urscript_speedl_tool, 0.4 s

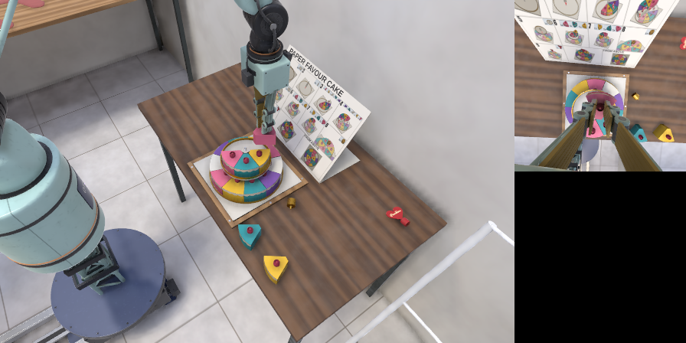R 22 734 726, 1 100 -1, 49 -2 -87, 18. Base. Camera 971, 0 80 60, 100 0 0

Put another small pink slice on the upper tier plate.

speedl(in_tool([0.008, -0.039, 0.021, 0.01, 0.00, -0.15]), a=5)
rq_move(237)
set_base([0.000, 0.000, 0.000])
